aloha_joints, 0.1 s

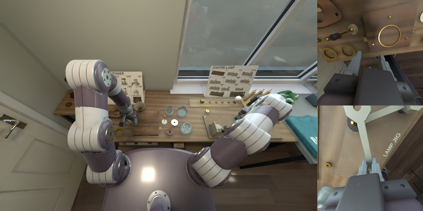R joints 53 51 22 57 0 50 2, 374 -600 118, 0 0 -100, -82 -58 0, 14. L joints 0 24 14 126 0 16 -20, 358 187 152, 0 0 -100, -35 -94 0, 50. Torso joints 785. Base. Head 0 54. Camera 15 -2 821, 58 0 -81, 0 -100 0
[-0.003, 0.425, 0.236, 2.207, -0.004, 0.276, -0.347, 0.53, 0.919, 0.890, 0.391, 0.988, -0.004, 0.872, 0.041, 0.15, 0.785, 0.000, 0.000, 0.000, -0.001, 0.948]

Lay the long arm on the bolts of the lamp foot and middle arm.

[-0.001, 0.426, 0.236, 2.207, -0.003, 0.275, -0.349, 0.53, 0.896, 0.859, 0.417, 1.025, -0.004, 0.837, 0.064, 0.00, 0.785, 0.000, 0.000, 0.000, -0.001, 0.947]
